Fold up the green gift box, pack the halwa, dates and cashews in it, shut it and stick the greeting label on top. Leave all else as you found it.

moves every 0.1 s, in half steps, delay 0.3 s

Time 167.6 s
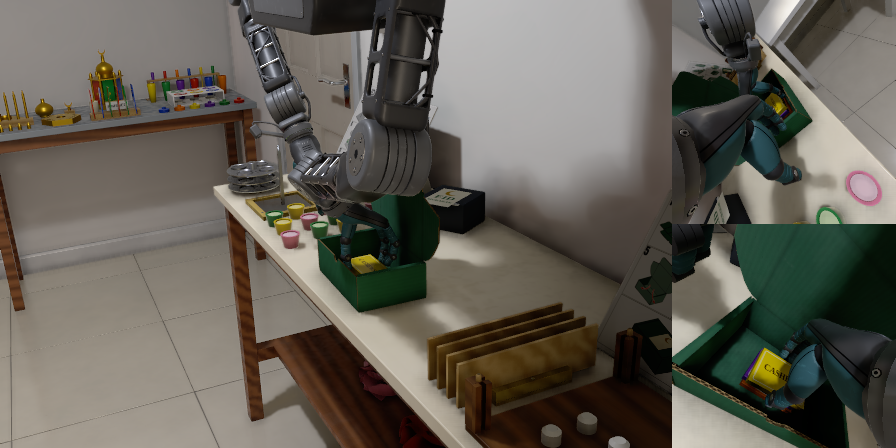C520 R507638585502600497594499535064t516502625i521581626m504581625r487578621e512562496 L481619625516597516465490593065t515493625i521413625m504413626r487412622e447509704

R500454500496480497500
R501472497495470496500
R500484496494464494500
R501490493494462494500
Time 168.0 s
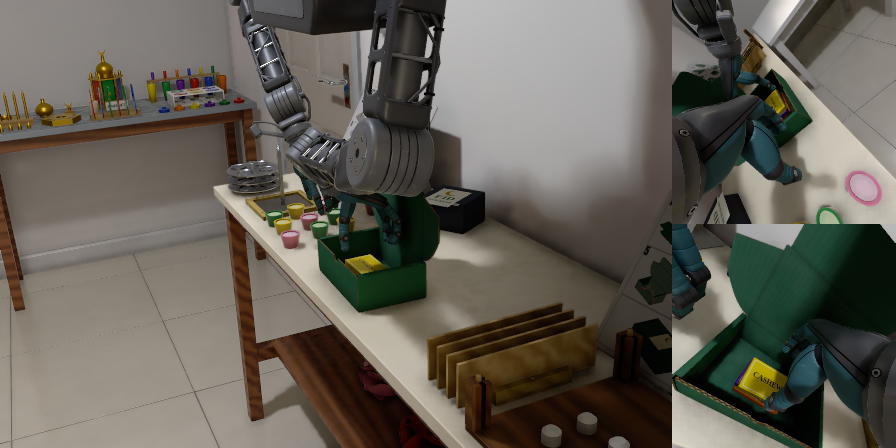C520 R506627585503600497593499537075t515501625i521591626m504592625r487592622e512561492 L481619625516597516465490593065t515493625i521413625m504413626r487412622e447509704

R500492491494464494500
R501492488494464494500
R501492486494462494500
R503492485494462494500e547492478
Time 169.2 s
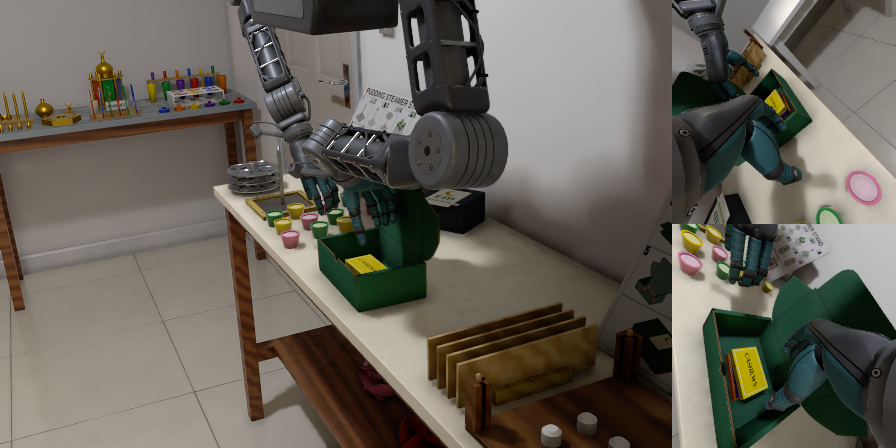C520 R509619577521598495540497592075t515502625i521591626m504592625r487592622e534555478 L481619625516597516465490593065t515493625i521413625m504413626r487412622e447509704

R506496468494462494500
R506496465494462494500
R507498462494464494500
R507498462493464495500
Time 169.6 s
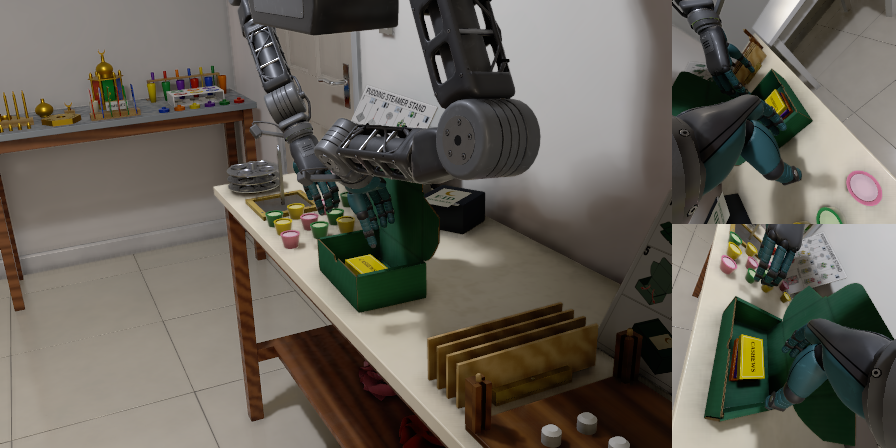C520 R510618571526596497514499599075t515502625i521591626m504592625r487592622e543551473 L481619625516597516465490593065t515493625i521413625m504413626r487412622e447509704

R510498463494464494500
R509498461494464494500
R509500457495462496500
R509500457495462496500
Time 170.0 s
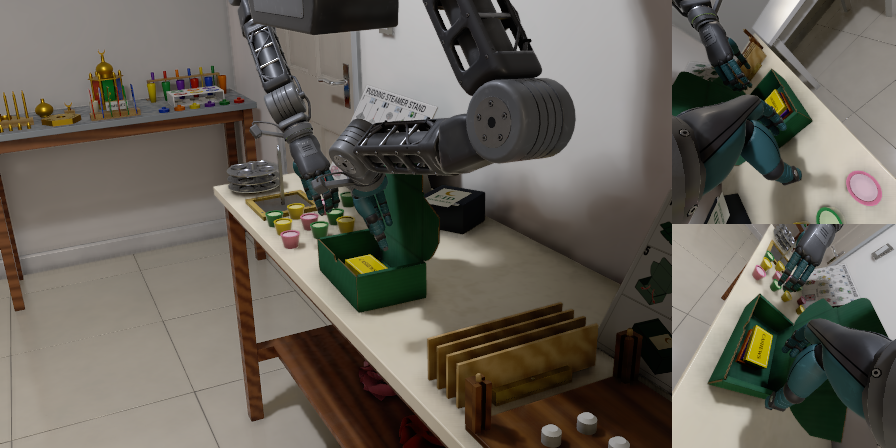C520 R511617565530595500491503600075t515502625i521591626m504592625r487592622e551544468 L481619625516597516465490593065t515493625i521413625m504413626r487412622e447509704

R510500459494466494500
R505500475495478496500
R502500490
hold
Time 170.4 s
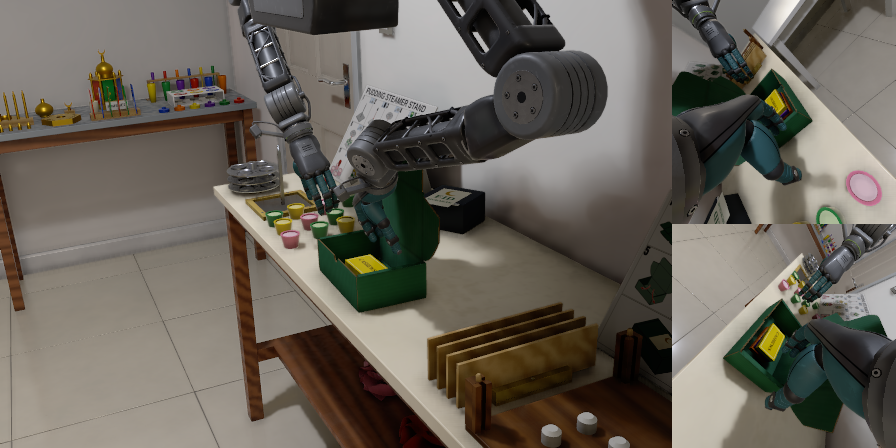C520 R513617557533594506464507593075t515502625i521591626m504592625r487592622e558535463 L481619625516597516465490593065t515493625i521413625m504413626r487412622e447509704

hold
R512496501500490500500t500504499i500497499m500494500r500495500e520490503 L526494468503512492500t500495500i500506500m500505500r500505500
R523490501502478499500t500510499i500491499m500489500r500489500e535476502 L550490440504522482500
R536486499502470499500t500510500i500490500 L559486444505530479500m500505500r500505500
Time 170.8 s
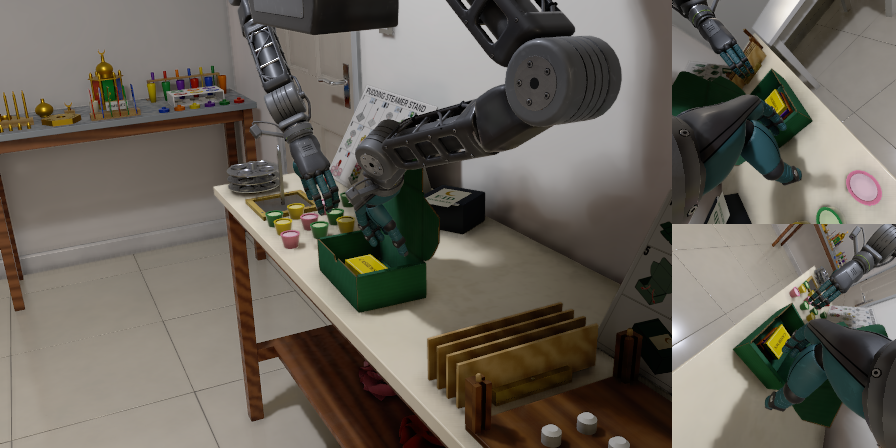C520 R515617552535593508453510588075t515502625i521591626m504592625r487592622e560532461 L481619625516597516465490593065t515493625i521413625m504413626r487412622e447509704

R531486499502470499500t500505500i500494500m500495500r500495500 L546486476505532484500t499500500i500501500m500501500r500503500
R529488503502470499500i500499500r500498500 L538486503503534489500t500495500i500503500m500502500
R530488502502472499500t500505500i500498500m500499500 L532486510499536494500t500498500i500501500
R533488498502472499500t500502500i500499500 L531486515498538496500t500496500i500503500r500501500
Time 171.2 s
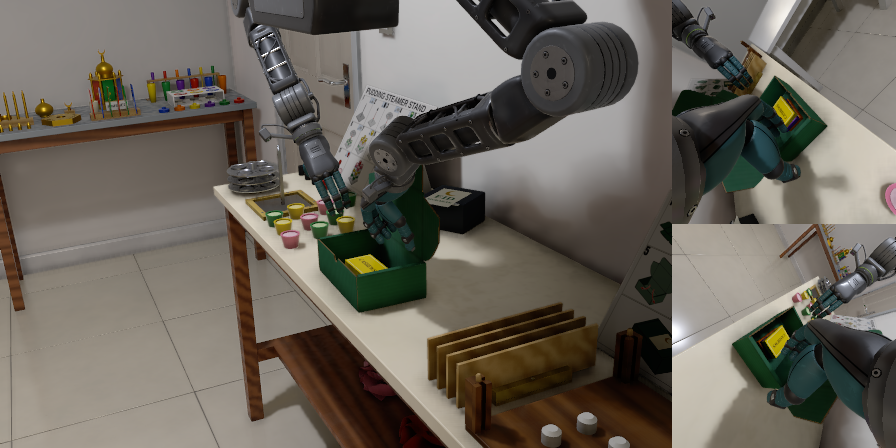C520 R519615552534593513442510581058t515510624i521584625m504583625r487583622e566528462 L489618616527595516476491597056t516489625i521418625m504417626r487417622e450516703

R532488501502472499500t500504500i500496500m500498500 L533486519501538497500t499500500i500499500
R532488501502470499500t500499500i500499500m500499500 L534484521501538497500
R532488501500470500500e537466514 L534482523499538498500t500501500i500499500
R530488502499470498500i500501500e534468514 L536482529499538498500e546466519
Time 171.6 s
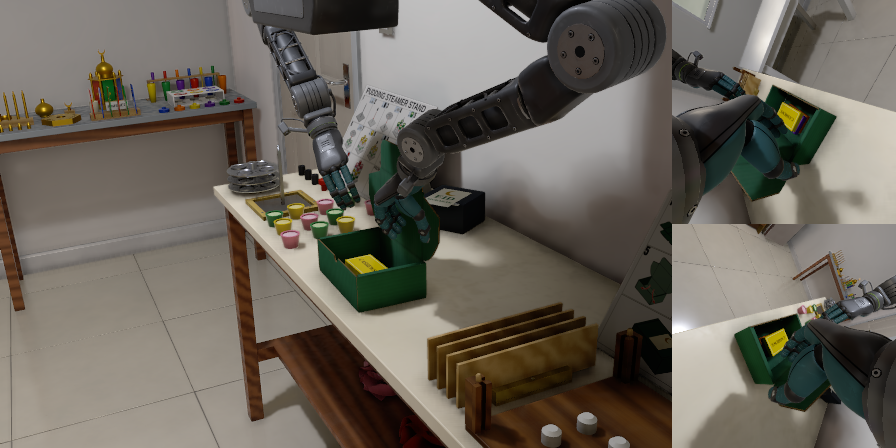C520 R525613553531593521427509567052t515514624i521580625m504581625r487581622e573521463 L496615617536593508501491600052t515486625i521420625m504419626r487419622e456514706

R530488500502472499500e534468518 L536482533501538497500e540466515
R530486502502470499500e540462524 L536480538501538497500e531466515
R530488500502472499500e539464527 L536480538499536498500e521470509
R519492501500482500500 L525486525499522498500e509482504
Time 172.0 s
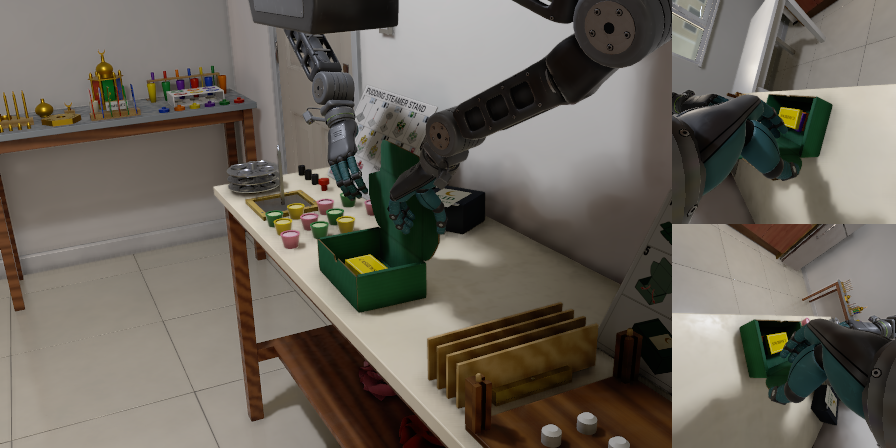C520 R531610554527592528414510550051t515514624i521579625m504580625r487581622e581514466 L503611622538592498527491596052t515487625i521420625m504419626r487419622e466508710

hold
R499500498
L499500498500500500500
R500502504 L502502495
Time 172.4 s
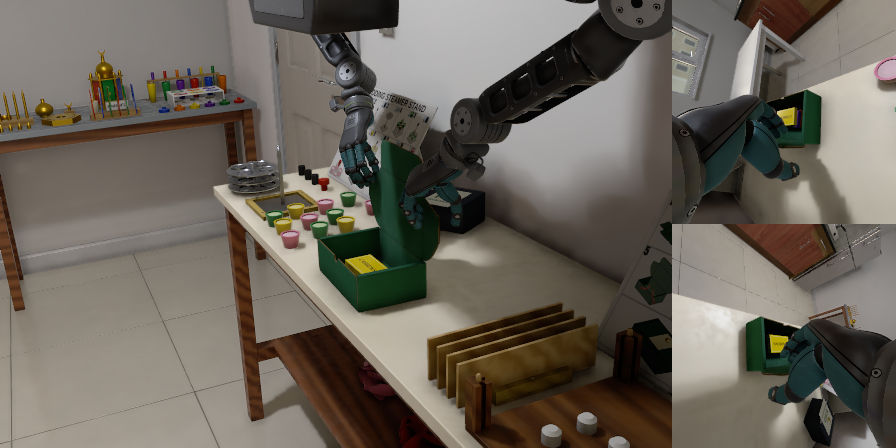C520 R537607554522591534407510534052t515513624i521580625m504580625r487581622e588507470 L510608629539592489548490587052t515487625i521420625m504419626r487419622e471502712

R489512526500496500500e499534516 L507510471500504500500e524528494
R478520548500494500500e497562529 L515518447500506500500e544548488
R474516550500504500500e481566515 L515516442500498500500
R481508533500516500500e466552491 L509508457500486500500
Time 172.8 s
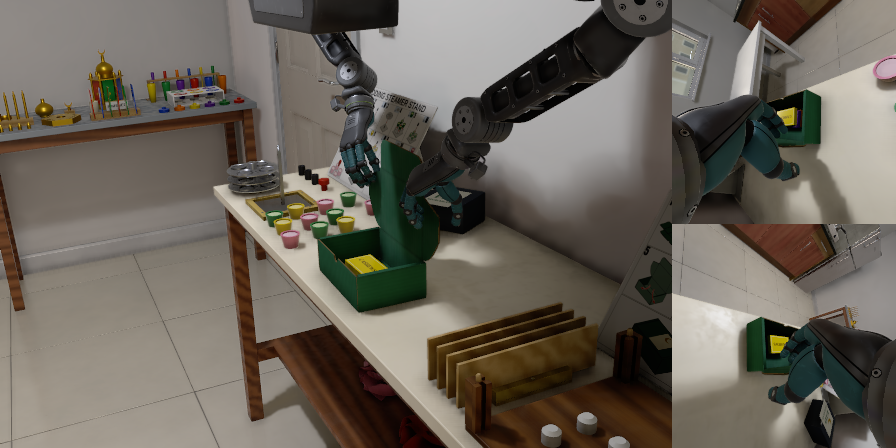C520 R537608554521592534406509534052t515513624i521580625m504580625r487581622e588507471 L510608628539592488549490587052t515487625i521420625m504419626r487419622e471502712

R486502516500528500500e454540472 L501504472498474501500
R491500509500536500500e450532465 L497500486498466501500
R490498503501538502500 L494498492496462502500
R488498499500538504500 L489498492497462504500
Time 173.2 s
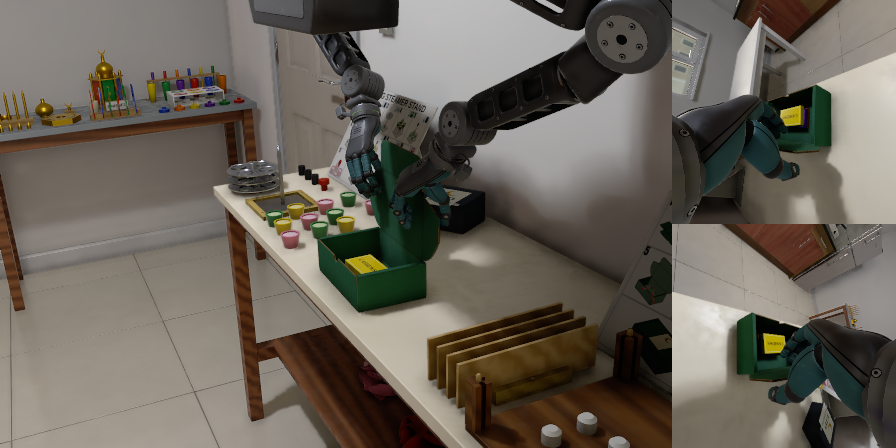C520 R533610562522592533407509535052t515513624i521580625m504580625r487581622e585519474 L512610619539592489549490587052t515487625i521420625m504419626r487419622e478511710

R487498498501538506500 L489498492496462505500
R487498500501538506500t500501500 L489498492496462505500
R485498501501536506500 L490498489496460505500t501499500
R485496506501536506500 L492498489496460505500r499503500
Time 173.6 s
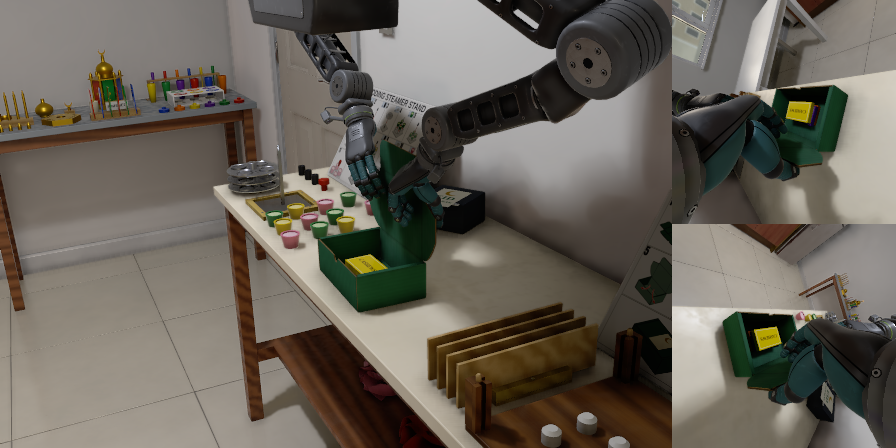C520 R531611564528592526420508559052t515513624i521580625m504580625r487581622e575525467 L511610616539592498524492597053t515487625i521420625m504419626r488418622e469514708

R484496508503538505500 L492498484495460503500
R481496512503538505500t502501500 L492496481493462504500
R478496514504538507500r499499499 L494496476493462504500t502498500
R482496517504536507500t503502500 L499498476493464504500t503498500
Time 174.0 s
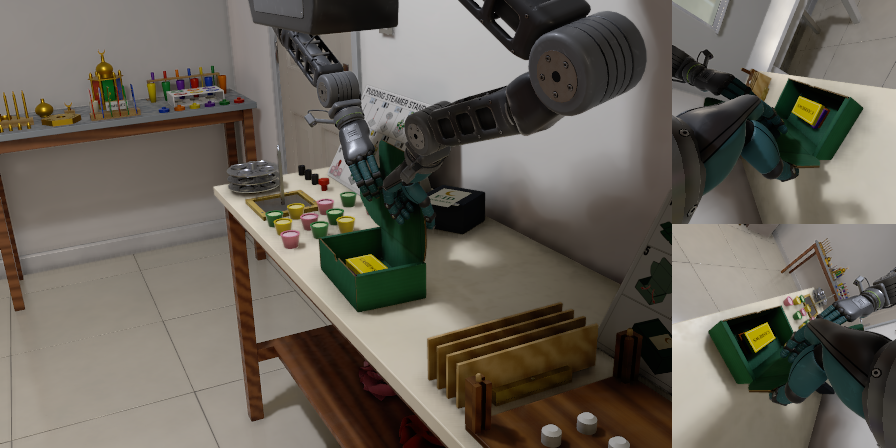C520 R528610563530594518437505578052t514513624i521580625m504580625r488582622e566528462 L509610614534594506497495600053t514488624i521420625m504419626r488418622e460517705

R488498511502524504500 L498498483494476501500r498499500
Rr499501500 L498498492497490499500
Lt503498500r498498500
Rt503503500r499502501 Lr499498500
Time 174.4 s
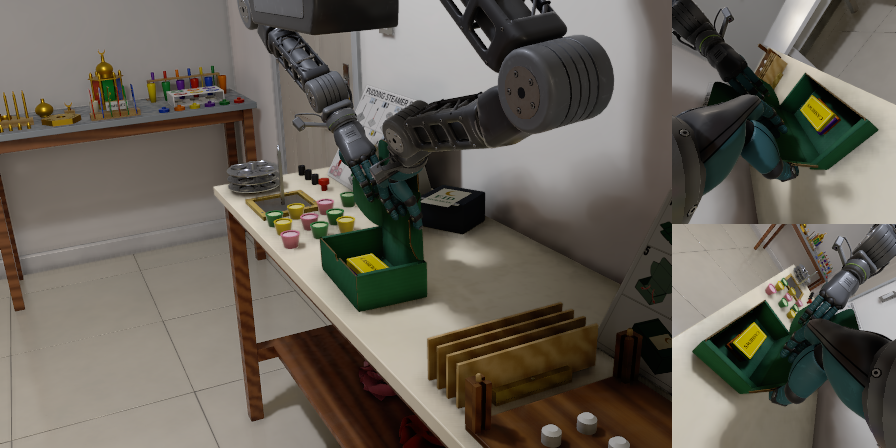C520 R524610565529595513457501590053t514512624i521580625m504580625r488580621e556534461 L508610611530595510474498597053t514487624i521420625m504419626r488422622e453521701

Rt503504500 Lt503497500
Rt502502500i500495500m500495500r500496501 Lt502499500i500505500m500506500r500505500
Rt501501500r500495500 Lt501500500
Ri500495500m500495500 Li500505500
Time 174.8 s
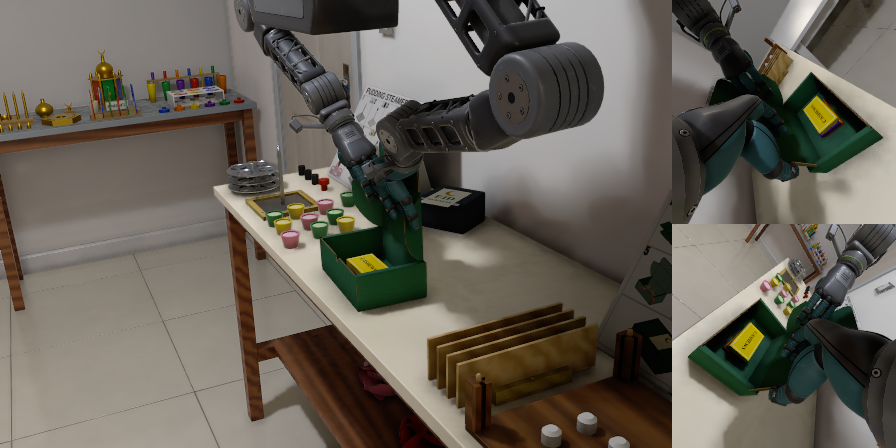C520 R523610566529595511464500593053t514512624i521580625m504580625r488580621e555535461 L507610609529595510467500595053t514488624i521420625m504419626r487421621e452522700

Ri500495500m500495500r500495500 Li500505500m500506500r500505500
Rt500501500i500495500m500495500r500495500 Li500505500m500506500r500505500
Ri500495500m500495500r500495500 Li500505500m500506500r500505500
Ri500495500m500495500r500495500 Li500505500m500506500r500505500
